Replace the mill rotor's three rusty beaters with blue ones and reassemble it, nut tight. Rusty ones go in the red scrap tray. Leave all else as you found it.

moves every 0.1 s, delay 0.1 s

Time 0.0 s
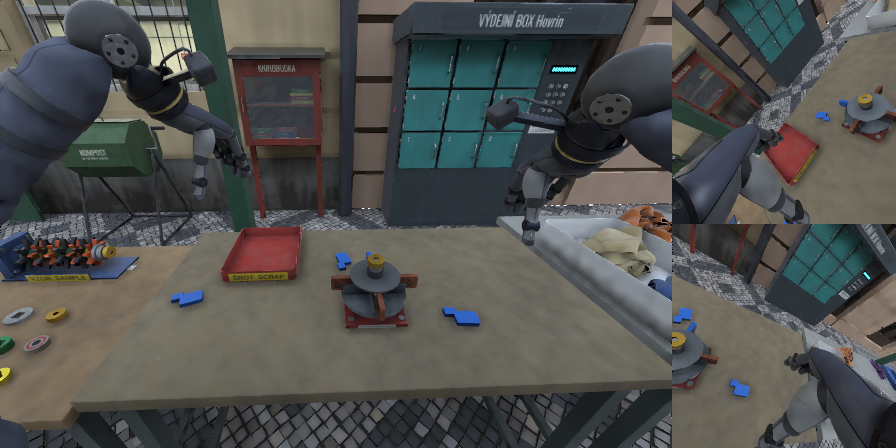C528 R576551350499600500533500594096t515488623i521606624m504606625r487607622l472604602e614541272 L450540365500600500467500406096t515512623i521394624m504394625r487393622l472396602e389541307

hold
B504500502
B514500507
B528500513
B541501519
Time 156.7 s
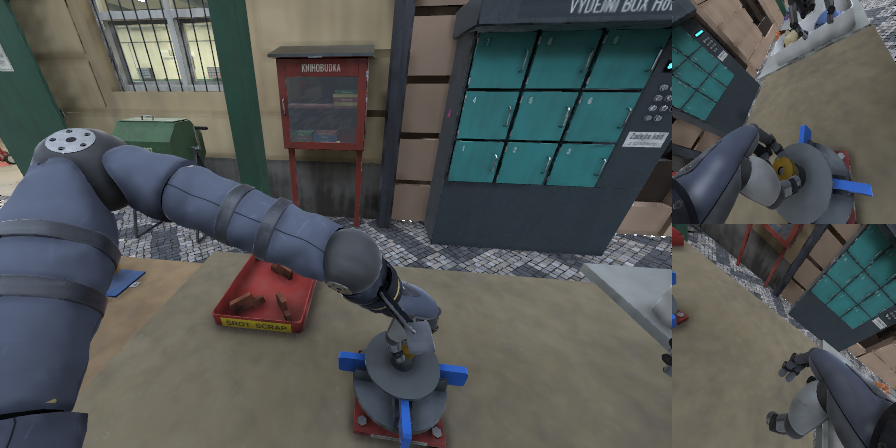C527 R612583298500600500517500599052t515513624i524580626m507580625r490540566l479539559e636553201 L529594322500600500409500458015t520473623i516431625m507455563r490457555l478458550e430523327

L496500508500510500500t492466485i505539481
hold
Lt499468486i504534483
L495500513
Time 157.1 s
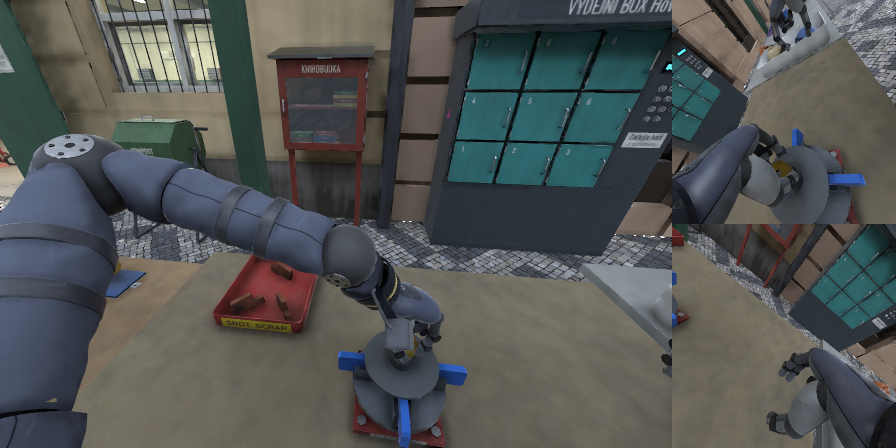C527 R612583298500600501517499599052t515513624i524580626m507580625r490540566l479539559e635553202 L529594321501600499404500471005t520468622i519440624m507455563r490457555l478458550e428525328

L494500513501502501500
L492501512501515501500t495486493i503528485
R496499503 L491500511500525501500t494496498i503526486
L490500511500518500500t494490496i504531484
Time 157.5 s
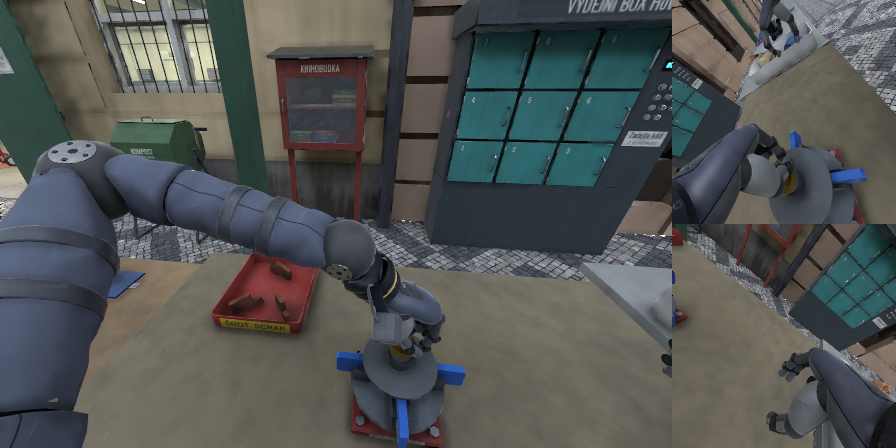C527 R611583298500600501517500599052t515513624i524580626m507580625r490540566l479539559e635553201 L529594321500600500401500487000t526447614i518442623m507455563r490457555l478458550e427527328

Lt493494498i504529486
Lt493498500i504526488
Lt492504503i503522491
R497499502 L497501502500500500500t491510505i501515495
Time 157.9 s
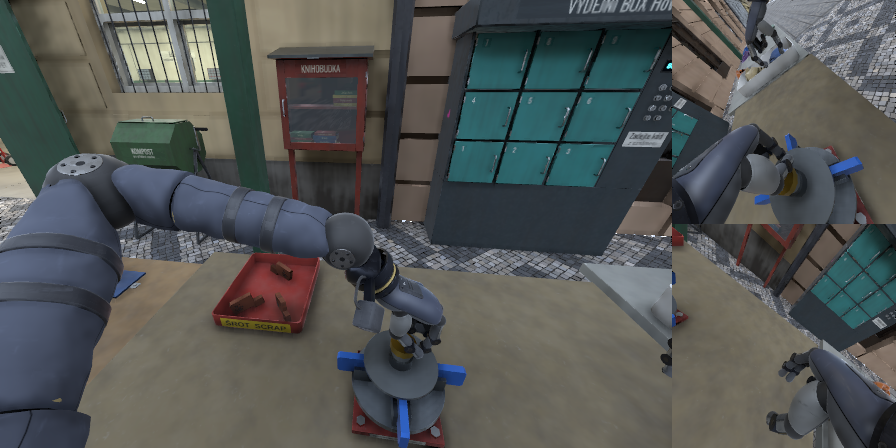C527 R611583298500600501517499599052t515513624i524580626m507580625r490540566l479539559e635553202 L530594321501600500400501498000t526445615i517442624m507455563r490457555l478458550e426531330

L496501503
Lt492504503i503517494
Lt492504503
L495501504
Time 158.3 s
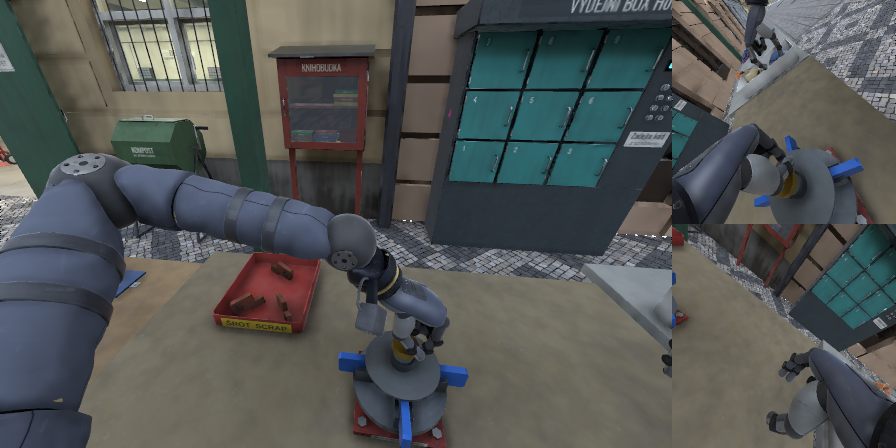C527 R612583298500600500517500599052t515513624i524580626m507580625r490540566l479539559e635553201 L531593320502600500400502499000t525447617i516443625m507455563r490457555l478458550e427531329

R498499501 Lt492503502i503518493
hold
L498500501500500500500
Lt492502501i503519493
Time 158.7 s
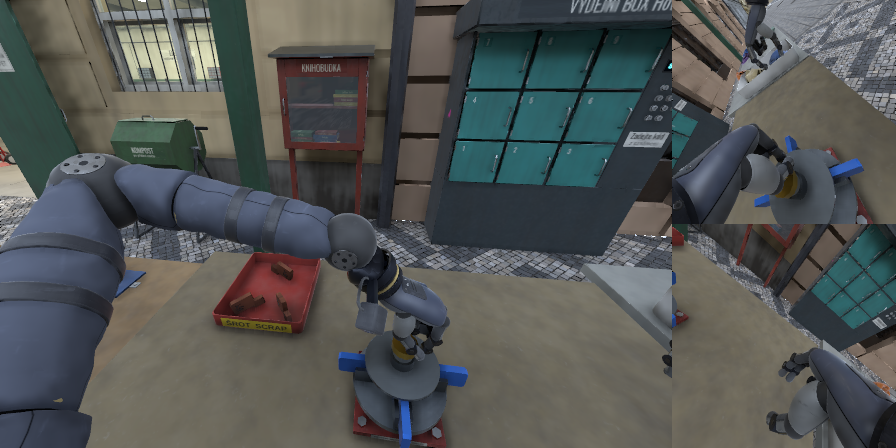C528 R612583298500600500517500599052t515513624i524580626m507580625r490540566l479539559e635553201 L531593320502600500400502499000t524448617i516444625m507455563r490457555l478458550e427531329

L497501502t493500501
Lt493500500i503516493
L495501503t494501500i503515494r500500501l500500501
L491502508500498502500t493513503i501502498m500500502r500501502l500500502
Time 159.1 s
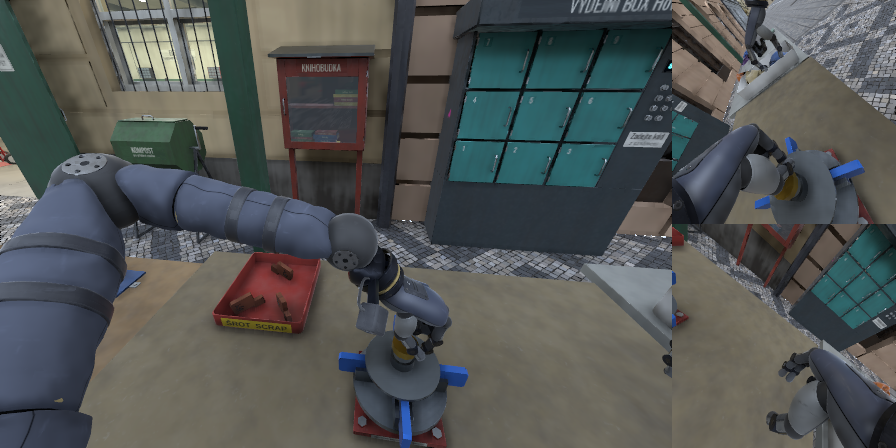C528 R612583298500600500517500599052t515513624i524580626m507580625r490540566l479539559e636553201 L532593320503600500400503500000t524449618i516445625m507455563r490457555l478458550e428531329

L488503511500497503500t492530506i499483502m500501508r500502506l501503504
L489503511t491540506i498474501m500501506l501502505
L490502510t488546508i498474501m500501508r500501504
R496499504 Lt486551507i499485500m500500505r500500502l500500502
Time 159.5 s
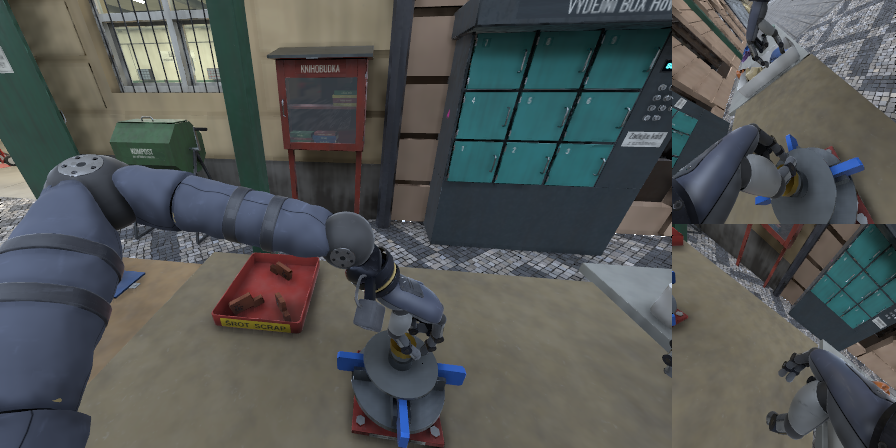C527 R612583298500600501517499599052t515513624i524580626m507580625r490540566l479539559e635553201 L530593322501600500400501498000t529454616i515426627m507456569r490459561l478460555e426531330

R496500504 Lt479548503i500496499m500500505r500500502l500500502
Lt486523499r500500502
R502500499 Lt499496500r500500502
Lt505486502i500501500r500500502l501500502
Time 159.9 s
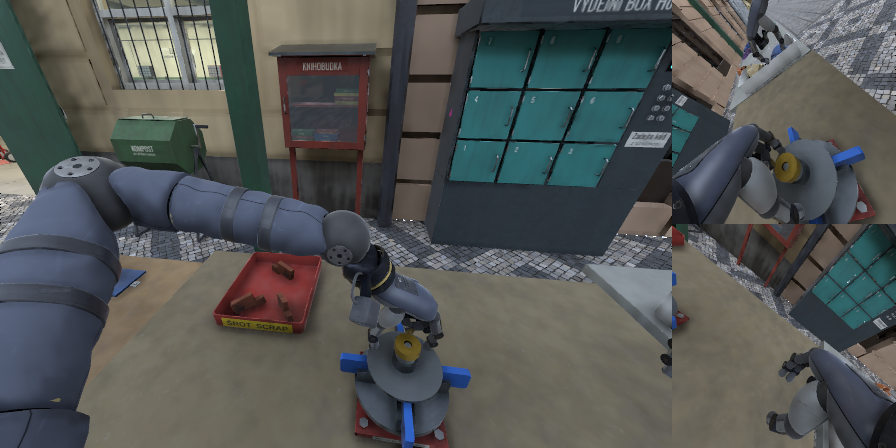C528 R612583298500600500517500599052t515513624i524580626m507580625r490540566l479539559e636553200 L529594323500600500400500497050t510502623i515417626m507457575r490459564l478460558e426532328

R500499498 L500499498t505486502
Lr500501501
Lr500501501
hold
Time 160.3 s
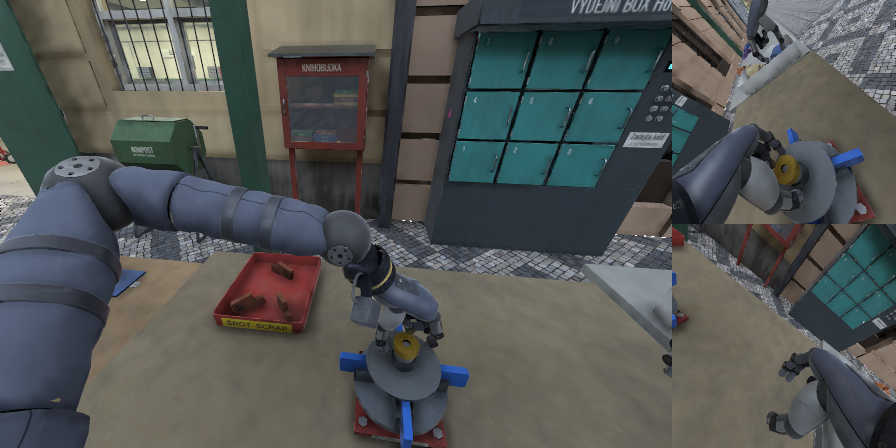C528 R612583298500600500517500599052t515513624i524580626m507580625r490540566l479539559e636553200 L529594323500600500400500497036t515489625i515418626m507457575r490459565l479460559e426532328

L501496499t499507500i500493500
L500487499t499513500i500487500
L497476500500499500500t500512500
L491465501500497500500e488485490
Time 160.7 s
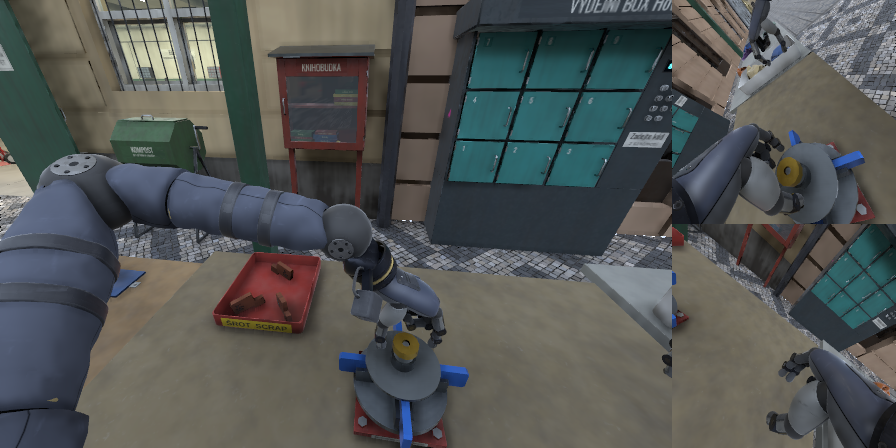C528 R612583298500600500517500599052t515513624i524580626m507580625r490540566l479539559e636553200 L529590323500600500400500497049t514497625i515409626m507457575r490460566l479460559e426531328

L482459500500493500500e480483485
L468460500500488500500e467486479
L459465500500485500500e460491475
L458469500500485500500e462494474
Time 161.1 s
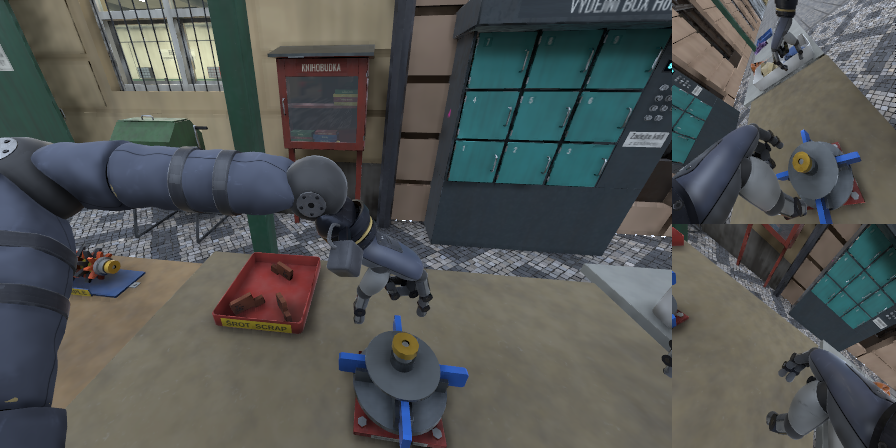C528 R612583298500600500517500599052t515513624i524580626m507580625r490540566l479539559e636553200 L518574323500600500401500484055t515501625i515406626m507457575r490460566l479460559e416525322

L464473500500487501500
L475480500499490501500
L484488500499493501500
L492495500
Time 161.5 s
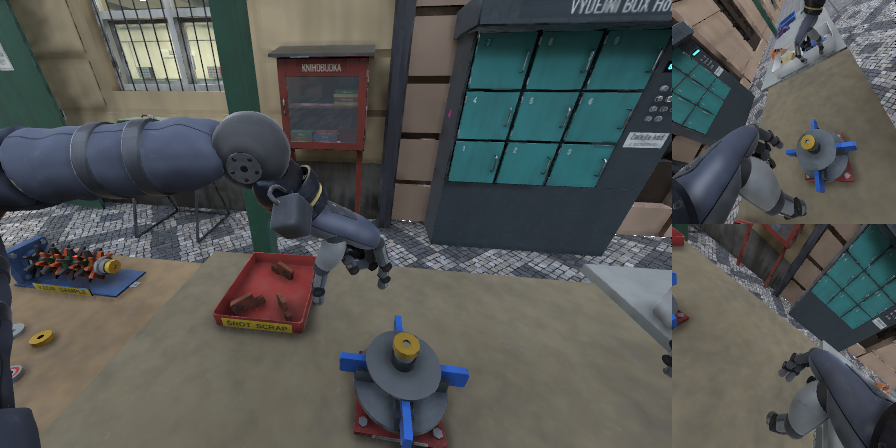C528 R612583298500600500517500599052t515513624i524580626m507580625r490540566l479539559e636553200 L505563323500600500406500467055t515501625i515406626m507457575r490460566l479460559e403524312

L498498500
L500500500500500500500
hold
L503502500500499500500t500495500i500504500
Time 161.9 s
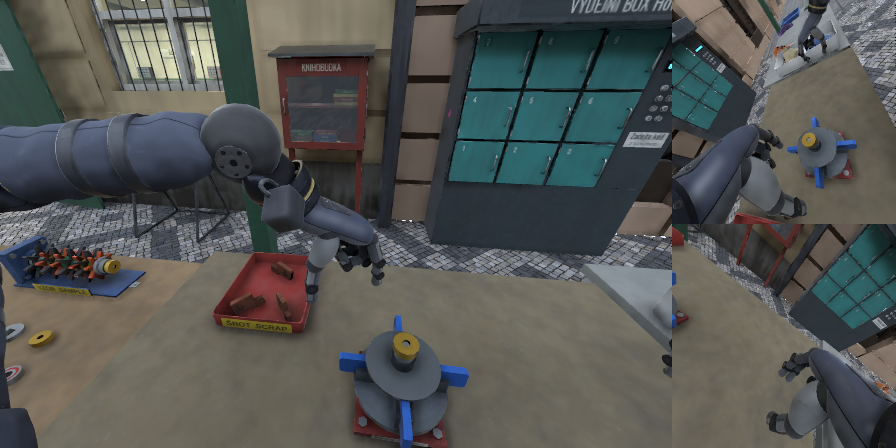C528 R612583298500600500517500599052t515513624i524580626m507580625r490540566l479539559e636553200 L504563323500600500406500465055t515501625i515406626m507457575r490460566l479460559e401524311

L510507500500497500500t500489500i500510500
L520514500500494500500
L531522500500491500500t500498500i500499500
L539528500500488500500t500489500i501510500m500500498r500500499l500500499e543479513
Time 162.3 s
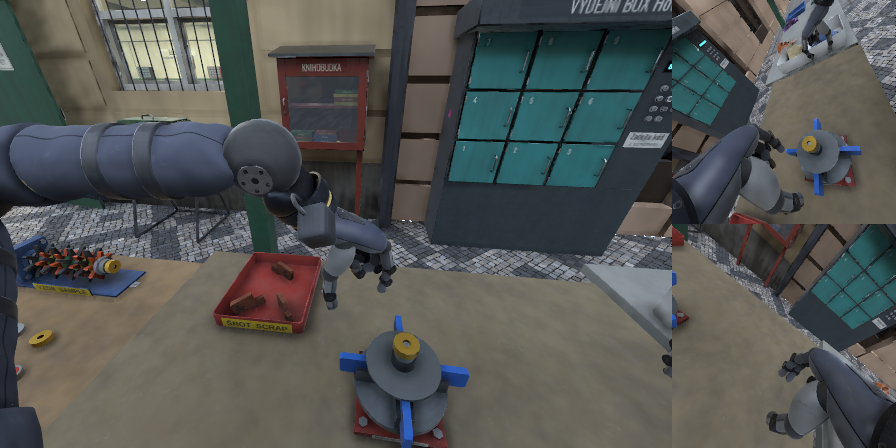C528 R612583298500600500517500599052t515513624i524580626m507580625r490540566l479539559e636553200 L510567323500600499409500459041t515492625i515414626m507457575r490460566l479460559e405522313

L543532500501487500500t500497500i500502500m499500500r500500501l500501500e552478513
L540535500501488500500i500501499e553485513
L527540500500491499500i500499499m500500501r500500501e541498513
L514540500500495499500
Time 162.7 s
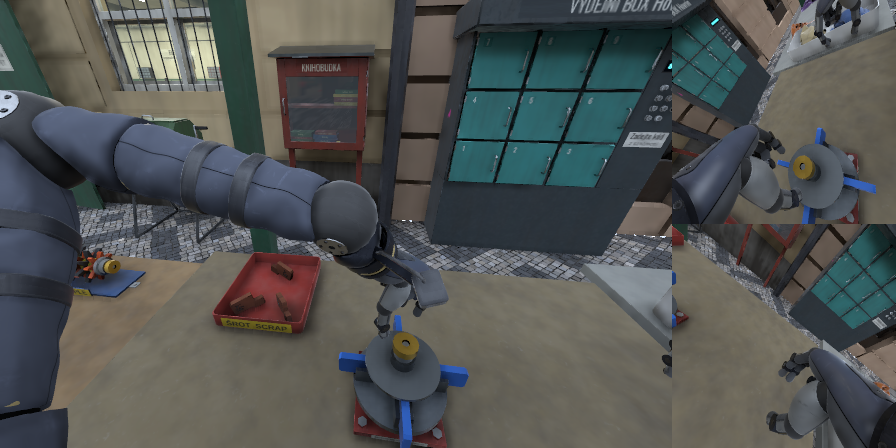C528 R612583298500600500517500599052t515513624i524580626m507580625r490540566l479539559e636553201 L526581323499600500417499444037t515488625i515416626m506457574r490460566l478461559e426514319

L504533500i500502500
L500522500
L499510500
hold
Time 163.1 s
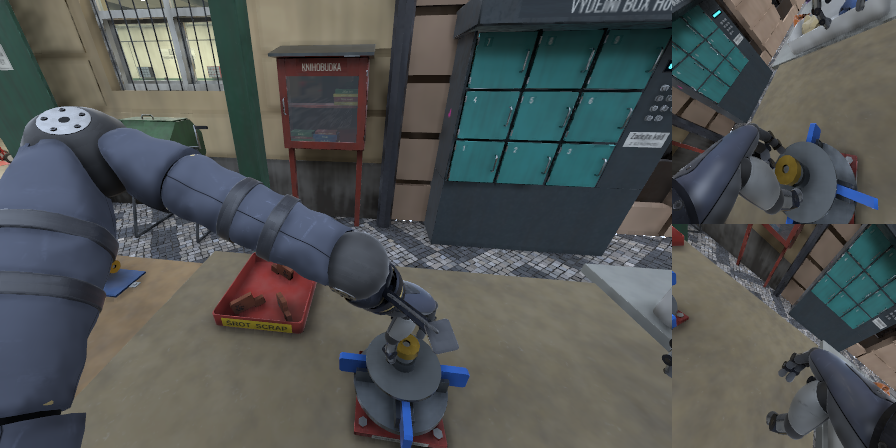C528 R612583298500600500517500599052t515513624i524580626m507580625r490540566l479539559e636553200 L529594323500600499419500441036t515489625i515418625m506457575r490460566l478461559e434518324

L500500499
Lt500495500i500506500
Lt500489500i500512500
Li500512500
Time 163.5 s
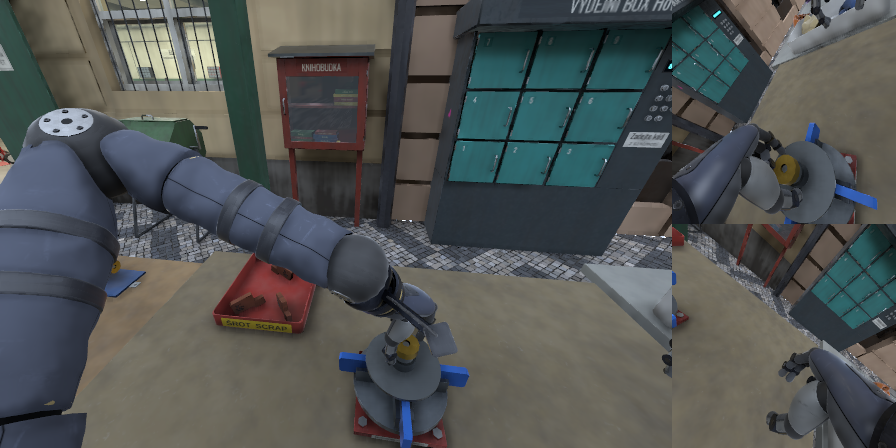C528 R612583298500600500517500599052t515513624i524580626m507580625r490540566l479539559e636553200 L529594323500600500419500441033t515487625i515421625m506457575r490460566l478461559e434518324

Lt500489500i500512500
Lt500489500i500499500
Lt501491498i502512498m500500499r500500499
Lt502475492i504527491m500500497r500500497l501499498
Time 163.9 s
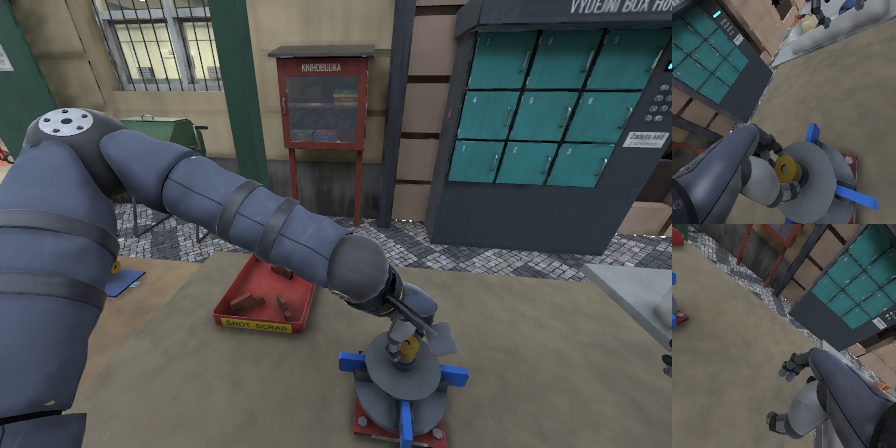C528 R612583298500600500517500599052t515513624i524580626m507580625r490540566l479539559e636553200 L529594323500600500419500442022t515478626i515426626m506457574r490460566l478461559e434518324

Lt504463484i507541482
Lt504462484i507541481m500500497r500500497l501499497
Lt504459483i507542481m500500497r500500497
Lm500500497r500500497l500500498
